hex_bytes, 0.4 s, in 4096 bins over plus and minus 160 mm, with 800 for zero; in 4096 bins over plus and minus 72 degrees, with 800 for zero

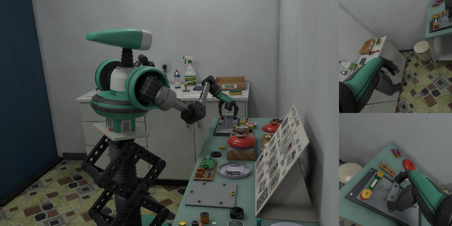R 299 583 1935, 0 100 2, 97 0 -23, 60, tips 15 9 124, 24 84 126, 7 84 125, -11 42 56, -22 42 51. L -83 456 2197, 0 100 1, -90 0 -43, 30, tips 15 -24 125, 24 -69 126, 6 -69 125, -10 -41 66, -21 -39 59. Base. Camera 648, -2 28 96, 100 7 0

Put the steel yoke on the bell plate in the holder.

7FA7FE86C800800800883800800800800800800800800800800800800800800800800800800800800800AF7800800800800800800800800800800800800800800800800800800
